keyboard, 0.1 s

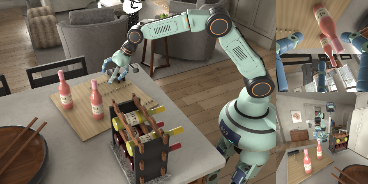R -141 697 1056, -50 86 -2, -78 -46 -43, 82, tips 0 -49 146, 42 25 147, -42 25 146. Base. Camera 954, -1 60 80, 100 2 0

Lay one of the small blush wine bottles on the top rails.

> a4 f4 s5
